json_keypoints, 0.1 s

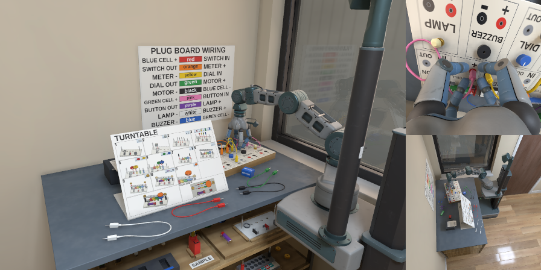R 661 -32 60, 0 0 -100, 42 91 0, 33, tips 0 -26 158, 26 0 157, 0 26 158, -27 0 157. Base. Camera -467 866 610, 81 -49 -33, -51 -86 2
{"arm": {"points": [660.5, -31.9, 180.1, 649.7, -56.0, 60.1, 671.7, -7.9, 60.1], "thumb": [0.0, -25.9, 157.6], "index": [25.9, 0.0, 157.3], "middle": [0.0, 25.9, 157.7], "ring": [-26.6, 0.0, 157.3]}, "base": [0.0, 0.0, 0.000]}

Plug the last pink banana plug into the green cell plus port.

{"arm": {"points": [661.3, -32.7, 182.0, 650.8, -55.9, 62.0, 671.9, -9.6, 62.0], "thumb": [0.0, -25.3, 157.4], "index": [25.1, 0.0, 157.6], "middle": [0.0, 25.5, 157.4], "ring": [-29.3, 0.0, 158.0]}, "base": [-0.1, 0.0, 0.000]}
